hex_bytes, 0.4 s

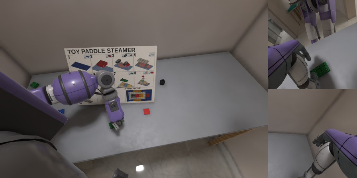R 381 15 204, 0 100 0, 50 0 87, 96, tips 15 -12 123, 21 106 124, 4 106 125, -13 107 122. L -89 576 216, 0 100 0, -40 0 92, 23, tips 17 -20 106, 16 -74 107, 6 -43 74, -10 -40 66. Base. Head 30 55. Camera 614, 0 82 57, 100 0 0

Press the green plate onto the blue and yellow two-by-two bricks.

8008008008008008000008008008008008008008008008008008008008067F19CC800800800D9C80B7C280080C866801800800800800800800800800800800800
